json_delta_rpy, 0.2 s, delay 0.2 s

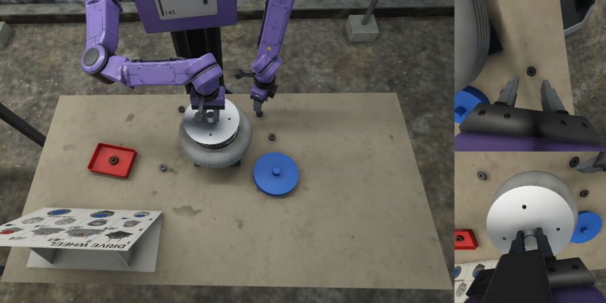R 491 41 204, -1 -1 -100, 13 99 -1, 27. L 385 225 86, -1 -1 -100, -81 58 0, 46. Base. Camera 967 68 957, -42 1 -91, 10 99 -3

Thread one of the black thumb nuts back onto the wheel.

{"right": {"grip": 0.00}, "left": {"position": {"x": -0.1, "y": 0.6, "z": -2.7}}}
